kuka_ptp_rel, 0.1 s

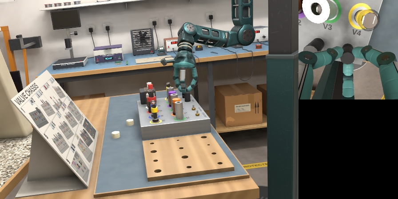R joints -51 -7 114 34 -82 121, 225 277 98, 5 6 -100, 36 -93 -4, 18, tips 0 -18 153, 14 8 152, -15 9 152. Torso joints 831. Base. Camera -509 1491 452, 59 -77 -26, -81 -58 -10

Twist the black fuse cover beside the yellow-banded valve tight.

PTP_REL {A1 -2.25, A2 -1.26, A3 0.85, A4 -6.82, A5 5.15, A6 12.18}
GRIP(3.1)
SET_thumb({thumb_x 0.0, thumb_y -6.0, thumb_z 2.7})
SET_index({index_x 7.4, index_y 3.7, index_z 4.7})
SET_middle({middle_x -7.3, middle_y 3.6, middle_z 4.4})
